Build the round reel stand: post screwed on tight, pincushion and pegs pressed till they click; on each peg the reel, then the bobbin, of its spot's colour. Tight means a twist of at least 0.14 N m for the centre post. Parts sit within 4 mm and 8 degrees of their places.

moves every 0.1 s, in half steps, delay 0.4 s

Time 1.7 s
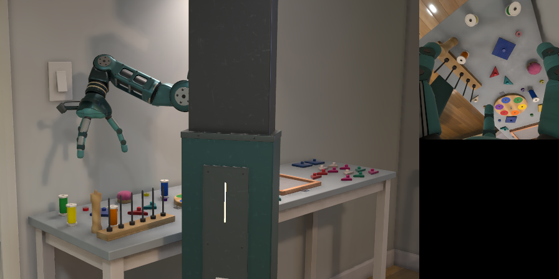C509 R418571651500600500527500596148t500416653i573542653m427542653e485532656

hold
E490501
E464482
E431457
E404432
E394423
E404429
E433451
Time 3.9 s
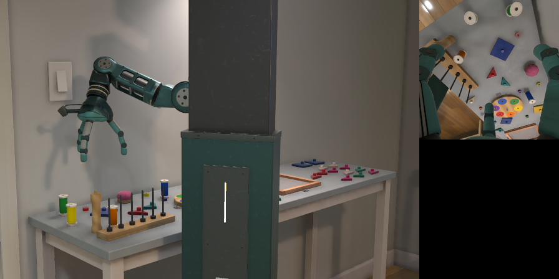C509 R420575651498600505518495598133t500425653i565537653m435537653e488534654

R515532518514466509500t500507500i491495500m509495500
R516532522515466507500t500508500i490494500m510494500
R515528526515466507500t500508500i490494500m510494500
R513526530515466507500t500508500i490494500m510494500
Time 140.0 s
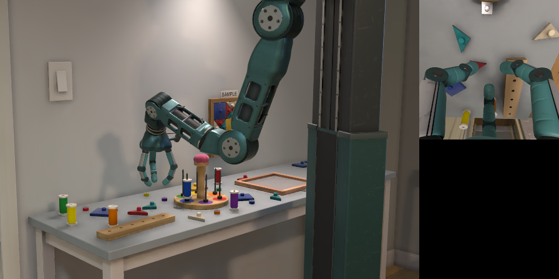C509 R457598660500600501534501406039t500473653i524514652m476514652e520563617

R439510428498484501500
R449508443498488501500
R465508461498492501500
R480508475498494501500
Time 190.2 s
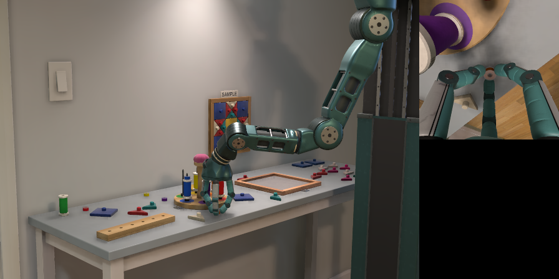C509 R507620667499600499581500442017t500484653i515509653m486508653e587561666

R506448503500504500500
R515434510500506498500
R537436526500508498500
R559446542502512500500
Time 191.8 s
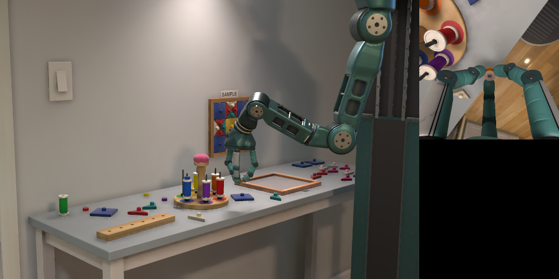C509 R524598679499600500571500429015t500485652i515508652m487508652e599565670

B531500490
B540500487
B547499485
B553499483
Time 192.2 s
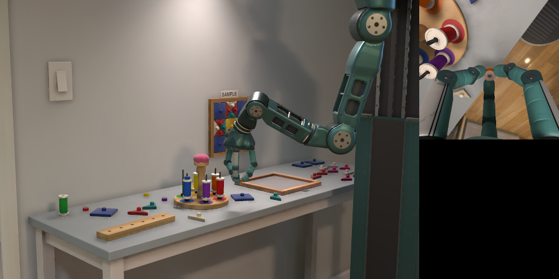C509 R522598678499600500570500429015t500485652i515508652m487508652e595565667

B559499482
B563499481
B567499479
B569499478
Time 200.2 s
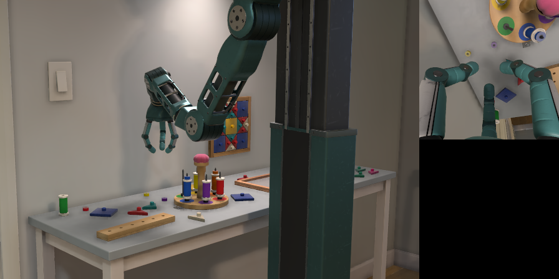C509 R456580704500600504503504400038t500473653i524514652m477514653e496552639

R415524444503468501500
R417524443501466502500
R416524442501466502500
R416526442501466502500
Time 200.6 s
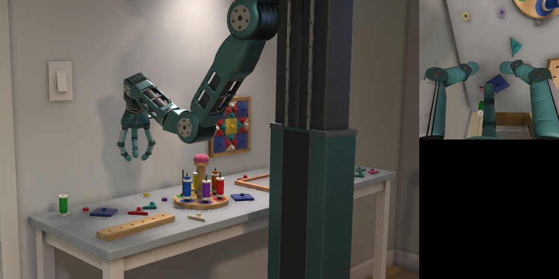C509 R437585691499600505528505404038t500473653i524514652m477514653e491552633

R415528444501466502500
R417530443501466502500
R418528445501466502500
R421528448501466502500
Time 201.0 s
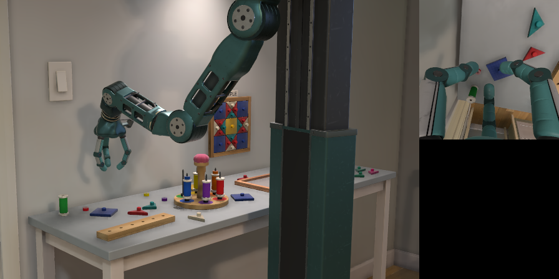C509 R418590679498600506551506414038t500473653i524514652m477514653e484550629

R433526457501470502500
R447524466501476502500
R464520477501484502500
R478516487501490502500
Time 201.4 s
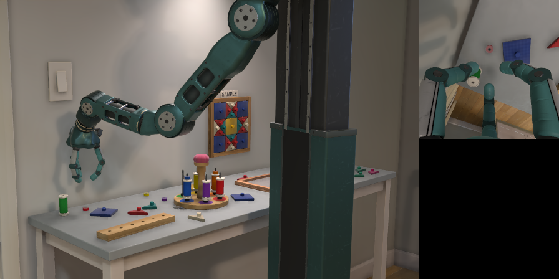C509 R400597667496600505571506430038t500473653i524514652m477514653e476545626

hold
R497502499498498501500
hold
R500498500500500500500
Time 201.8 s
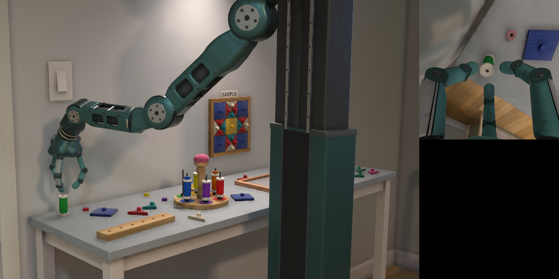C509 R392602661495600505580507441038t500473653i524514652m477514653e471541625

hold
R500502500
R497510499
R497518499
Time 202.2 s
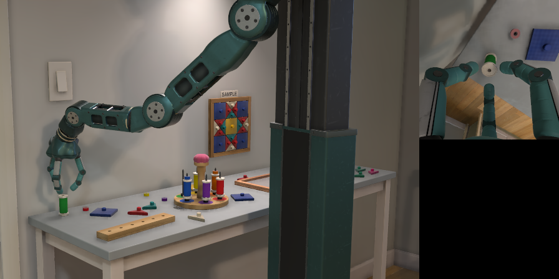C509 R391602661495600505581507441038t500473653i524514652m477514653e470540625

R497526499
R499530498
R500526500
R500518500t500503500i498499500m503498500
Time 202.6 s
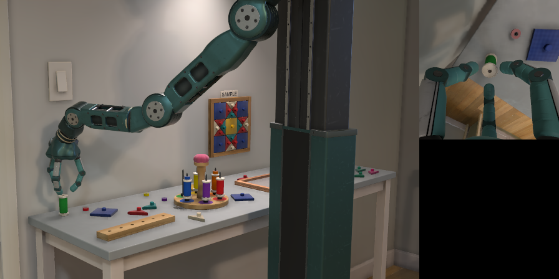C509 R391604661495600505581507441038t500473653i524514652m477514653e470540625

R500510500t500509500i493496500m508496500
R500506500t500512500i490494500m511494500
Rt500506500i491495500m505497500
Rt500505500i495497500m505497500
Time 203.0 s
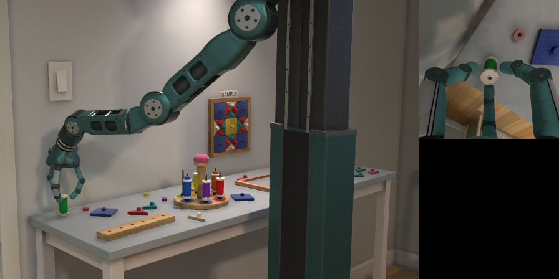C509 R391609661495600505581507441037t500473653i524514652m477513653e468538625

Rt500504498i496498498m505497497
Rt500507496i493496495m510494494
Ri492495495
hold
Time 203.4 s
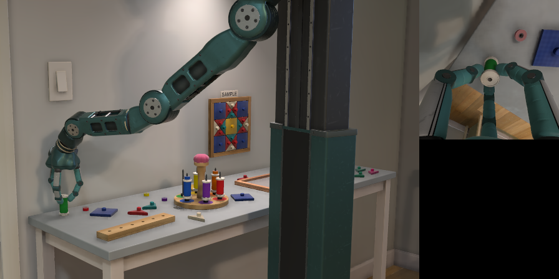C509 R391610661495600505581507441022t500482653i517510654m483510654e468538626

R500498500
R500484500i491495496m509495496
R500470500
R503464501
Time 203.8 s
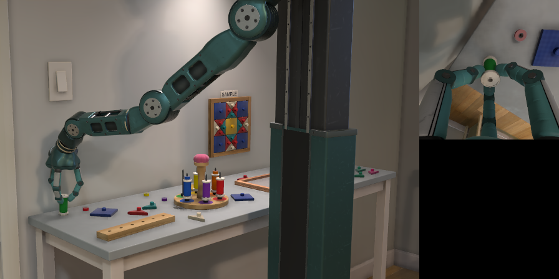C509 R391610661495600505581507441020t500483652i517510652m485509652e468538625

R508462505500504500500t500506498i491495495m510495495
R526464518500514500500i490495495
R543468529500522500500
R559466538500530500500t500507497i490494495m511494495
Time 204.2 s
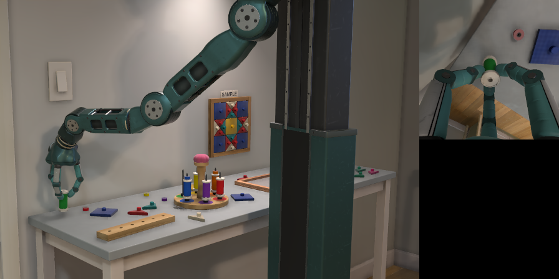C509 R391605661495600505581507441020t500483652i517510652m484509652e470540625

R567460543500536500500i489494495m512494494
R572456544500538500500
R576456542499538498500
R578456537499538498500i489494494
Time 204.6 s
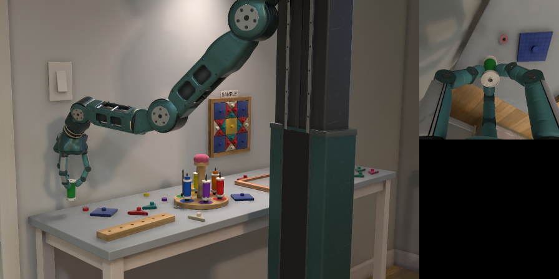C509 R399597667495600506571507430019t500483652i517510652m484509652e476545625

R577456535501538497500
R580454532501540497500
R585452528499540498500
R587452523499538498500
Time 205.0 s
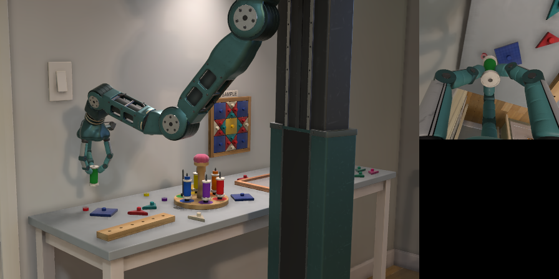C509 R416588675497600507548507413019t500484652i517510652m485509652e483550627

R591454522499538498500
R596462524499538498500
R597468530499538498500
R596476539499538498500
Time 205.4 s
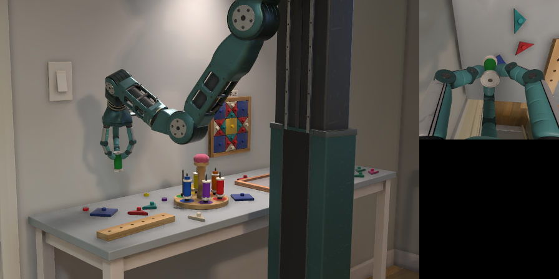C509 R432579681498600507524507403019t500484652i516509652m485509652e487552628

R592484547499538498500
R589490555499538498500
R584494558499536498500
R572500556501532497500
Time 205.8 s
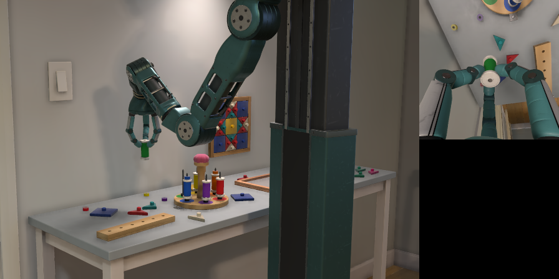C509 R455570688500600507492507401019t500484652i516509652m485509652e494554633

R558504547501528497500
R539504535500520500500
R523504521500512500500
R511504511
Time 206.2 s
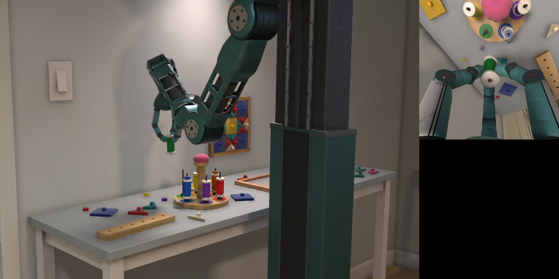C509 R473569700503600506466507406019t500484652i516509652m485509652e499553639

R503502503
Ri489495495m512494494
Ri488495495m512494494
R499502498i488495495m512494494
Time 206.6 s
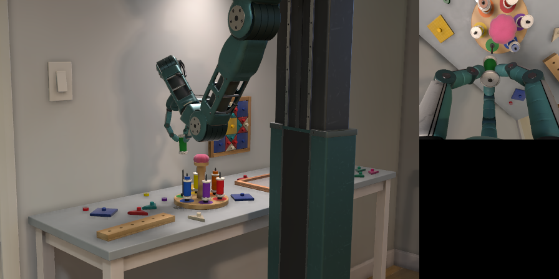C509 R479570705503600506456507410019t500484652i516509652m485509652e501552643

R499508498497500503500i488495494m512494494
R499520498494500507500i488495494m512494494
R502538499494500507500i488495494m512494494
R500550500495500504500i488495495m512494494
R499546498497500503500i488495495m512494494
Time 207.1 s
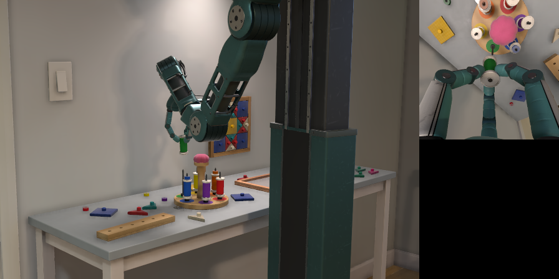C509 R479571705503600505456506410019t500484652i517510652m485509652e501553642

R500536500i488495494m512494494
R500524500i488495494m512495494
R500518500i488495494m513495494
Ri488495494m513495494
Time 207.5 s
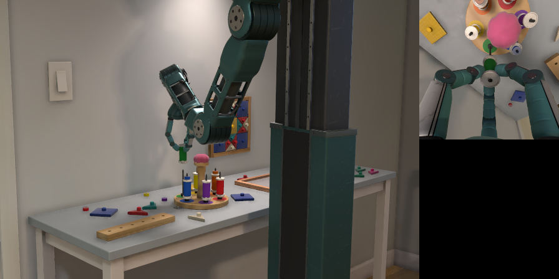C509 R479580705499600501456500410019t500484652i517510652m485509652e504555640

Ri488495494m513495494
Ri488495494m513495494
Ri488495494m513495494
R499502498i488495494m513495494
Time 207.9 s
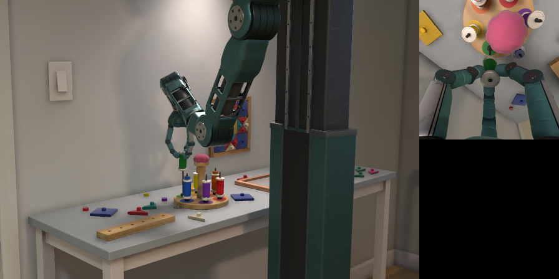C509 R479584705499600501456500410019t500484652i516509652m485509652e505556639

R500514500i488495494m513495494
R500528500i488495494m513495494
R500546500i488495494m513495494
R502562499t500505498i491497496m510496496
R502564499t500502500i497499499m503499499
R500556500t500499500i501500500m499500500
